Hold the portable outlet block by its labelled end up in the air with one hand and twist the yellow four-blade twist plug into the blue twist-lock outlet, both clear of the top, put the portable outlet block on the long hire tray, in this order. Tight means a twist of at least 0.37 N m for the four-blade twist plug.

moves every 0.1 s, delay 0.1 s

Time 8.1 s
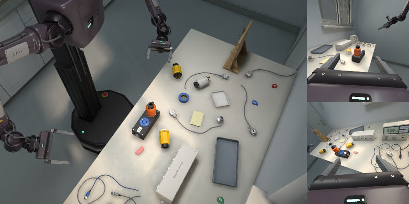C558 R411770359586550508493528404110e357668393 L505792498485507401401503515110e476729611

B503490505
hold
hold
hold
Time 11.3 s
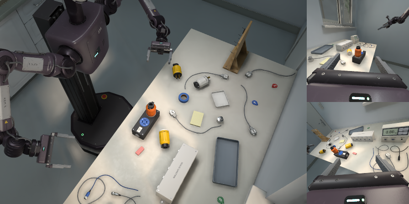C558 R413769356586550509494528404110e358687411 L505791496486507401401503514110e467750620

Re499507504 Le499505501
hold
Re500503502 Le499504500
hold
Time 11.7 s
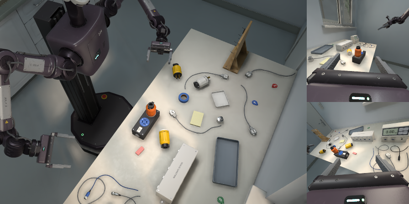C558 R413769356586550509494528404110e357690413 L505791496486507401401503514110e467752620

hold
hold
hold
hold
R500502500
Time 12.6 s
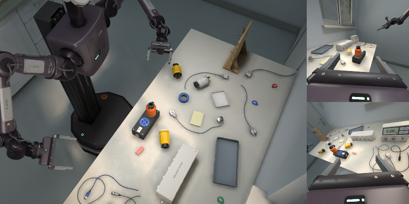C558 R415773355586550510495528404110e357692412 L505792496486507401401503514110e466753620

R514528496499497500500e492517486
R519532497499496500500e492520483
R523535500499495501500e493522482
R527537504498493501500e493526481
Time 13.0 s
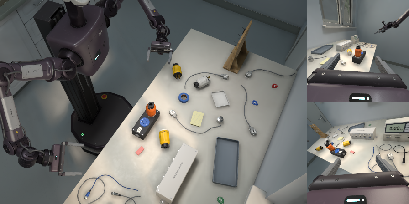C558 R422786353586550514500527404110e353700406 L505791496486507401401503514110e466753620

R531537508498492501500e495529480
R534537513497490501500e498531479
R537535518497488501500e501532478
R540531523497486501500e504534478
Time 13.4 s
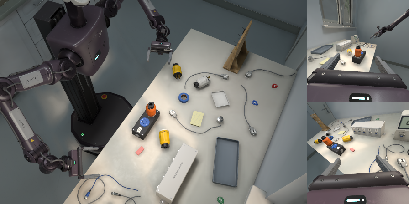C558 R437803357582551525514523404110e350713396 L505792496486507401401503514110e466753620

R540527528496484501500e508534479
R540522533495483500500e512533480
R538516536495482500500e513531482
R535511538495481499500e516531483
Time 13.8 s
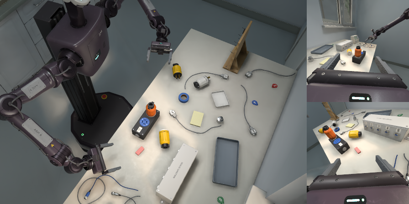C558 R455815370574553541538518409110e354728387 L505792496486507401401503514110e466753620

R531506538495480498500e519529484
R526501538495480498500e520527486
R522498536495481498500
R518496534495482498500
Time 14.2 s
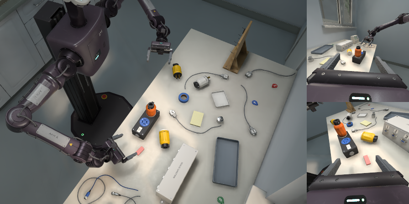C558 R469817386560555558564510424110e361741380 L505792496486507401401503514110e466753620

R514494530495484497500
R510492526496486497500
R507493522497488498500
R505494516498490498500
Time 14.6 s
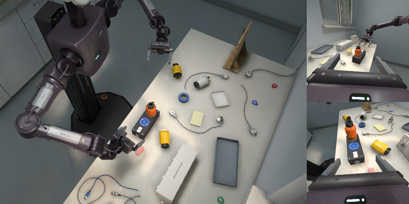C558 R475815399548557567580502441110e370748377 L505792496486507401401503514110e466753620

R503496511499493499500
R501497506
R500498502
hold
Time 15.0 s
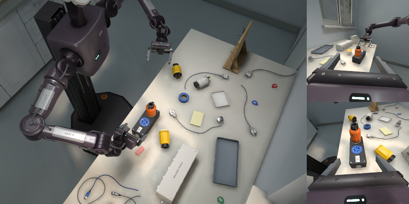C558 R476813402543557570585501447110e374751376 L505792496486507401401503514110e466753620

hold
hold
L511510509506498499472
L523522519513496499500
L534529529518493499500
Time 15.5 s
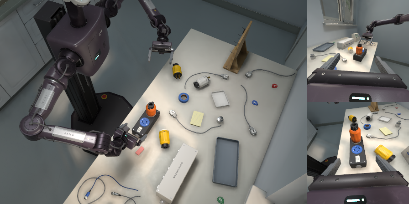C558 R476813402543557570585501447110e374751376 L509795499488514402401503512110e466752620

L541533538521491499500
L543530545522491500500
L540525548521491501500
L531518543518491501500
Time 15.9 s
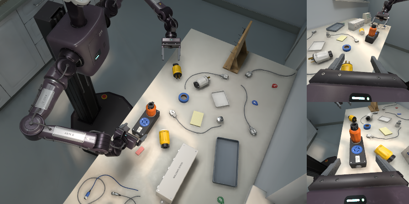C558 R476813403543557570585501447110e374751376 L527808516500543410400501500082e465750621

L521513535513493501500
L511506520507496501500
L503501506503499500500
hold
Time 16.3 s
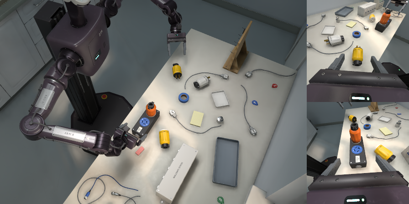C558 R476813403543557570585501447110e374750376 L535813528507557418400500492082e465748621

hold
hold
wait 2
L498499500
hold
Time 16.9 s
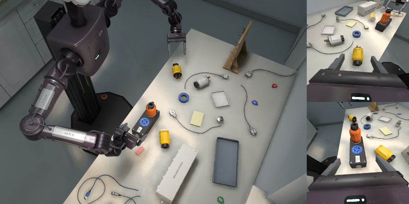C558 R476813403543557570585501447110e374750376 L535813528507557418400500492082e465748621

hold
hold
R502505507502499498490 L499508495496500500500
R505512514504499497500 L499518488493500500500
R508518519505499496500 L499527483491500499500
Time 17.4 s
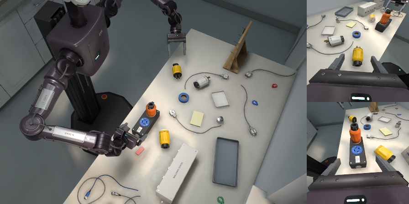C558 R477814404543556571585500448110e374751376 L535814527507556417400500492082e465749621

R510522521506499495500 L500532482490500499500
R510525521506500496500 L499532485493500500500
R509527519504500497500 L499529490496500500500
R507526515 L500523493
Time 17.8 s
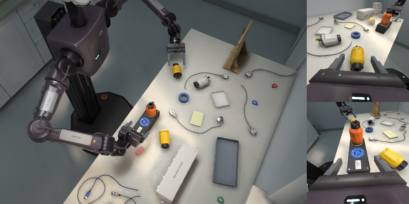C558 R481824412545547576586500449100e379757375 L535828520506545411400499492082e470759618

R505522511e513511500 L499518496
R503518508 L499509498
R502512506
R500507503
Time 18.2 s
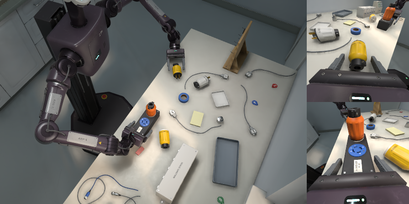C558 R484834418546545577586499449100e384762375 L535836517506543410400499493082e472764615

R500502500
hold
hold
hold
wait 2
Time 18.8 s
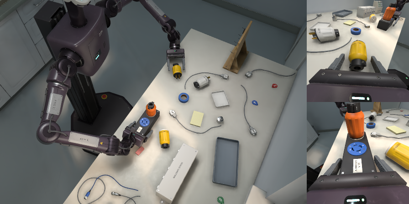C558 R485836418546545576586499449100e385763375 L535836517507543410400499492082e472764615

R498498500
hold
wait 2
R499499500500500500460 L499499501501500499460
R499498500501501501460 L500498501501500499460
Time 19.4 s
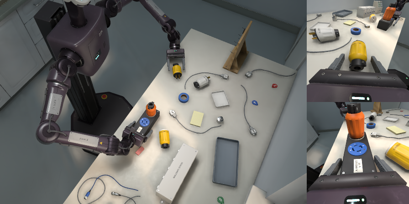C558 R484836418546545576586499449100e384763375 L535836517507543410400499492082e472764615

R500498500501501501460 L500498500500500499460
R499499500500500500460
R499499500500500500460
R499499500500499500490 L499499501500500500460
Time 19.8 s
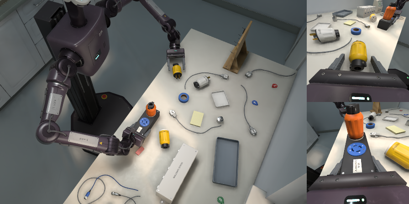C558 R484835418546545576586500448075e384763375 L535835517507544410400501492076e472764615

R499499500500499500490 L499499501500500500460
R499499500500500500490 L499499501500500500490
R499499501500500500490 L499499500500500500490
L499499500500500500490
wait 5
R499487500 L499481501
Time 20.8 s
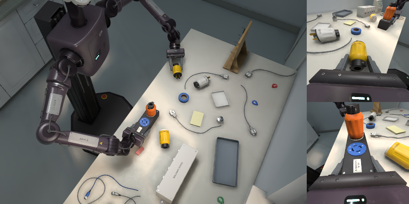C558 R484835418546545577586501449071e384763375 L535835518507544410400500493055e472764615

R499473501 L499462500
R502456501 L498446498
R504449503502501499500 L496439494
R515449507503503499500 L494440483499501501500
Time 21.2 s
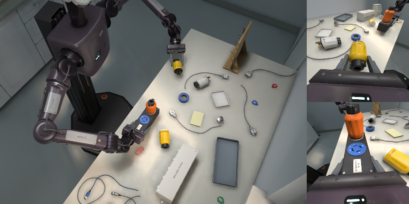C558 R485826418545547576586501449071e381759375 L535821517507544411400501492055e469757618

R526455512504505500500 L492446471
R537463515504506500500 L491452461498502502500
R542469517505507500500 L490457456498503502500e519512487
R543473519505508500500 L489462455498503501500e526512482
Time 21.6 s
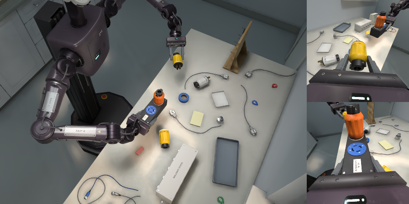C558 R495807423550546574582504442071e384758374 L532797505505543410400498494055e470754618

R543473519505508500500 L488463455498503501500e528513478
R543472519505508500500 L487465456498502502500e529515474
R542472519505508500500 L488467457498502501500
R542473518505508500500 L488470458498502501500
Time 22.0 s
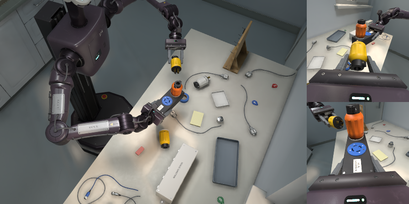C558 R515796431557544569574510433071e398763375 L528781485500541409400496498055e481760609

R541473517505507500500 L489473460499502502500
R534477515504506500500 L490480467499502501500
R526481511503505499500 L491487475499502500500
R513488506 L494492488
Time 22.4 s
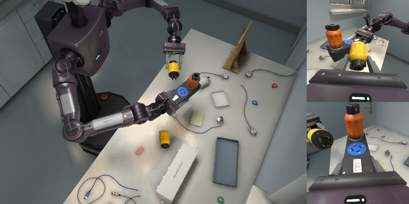C558 R533787438563542565565516426071e414765379 L524771467496540408400493502055e493763596

L496496497499500500500
R498497501
hold
hold
